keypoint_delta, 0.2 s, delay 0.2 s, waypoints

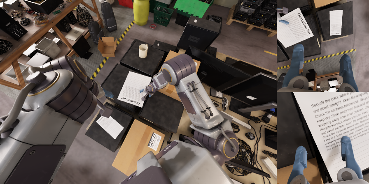R 58 701 262, -26 96 9, -90 -28 34, 68. L -144 337 96, 0 100 0, -84 0 -54, 72. Base. Camera 1105, 0 93 36, 100 0 0

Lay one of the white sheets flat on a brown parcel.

R532524487399475539462450516 L500500500 B500500500
